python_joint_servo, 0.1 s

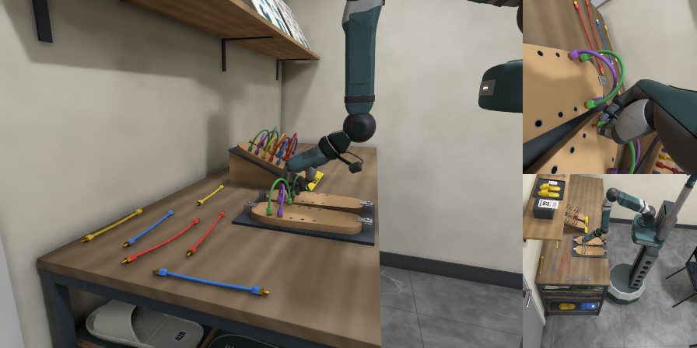R joints -9 62 121 -54 -31, 540 75 58, 32 -26 -91, 82 55 14, 2, tips 16 38 124, 24 56 125, 6 54 125. Torso joints 788. Base. Camera 219 822 307, 48 -84 -25, -87 -50 1
arm.servo_j([-0.164, 1.090, 2.120, -0.937, -0.535])
arm.gripper.move(0.002)
arm.move_thumb(0.016, 0.038, 0.124)
arm.move_index(0.024, 0.056, 0.125)
arm.move_middle(0.006, 0.054, 0.125)
torso.move(0.788)
base.move(0.000, 0.000, 0.000)

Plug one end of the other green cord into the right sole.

arm.servo_j([-0.164, 1.094, 2.116, -0.937, -0.535])
arm.gripper.move(0.000)
arm.move_thumb(0.017, 0.053, 0.119)
arm.move_index(0.022, 0.048, 0.123)
arm.move_middle(0.006, 0.048, 0.122)
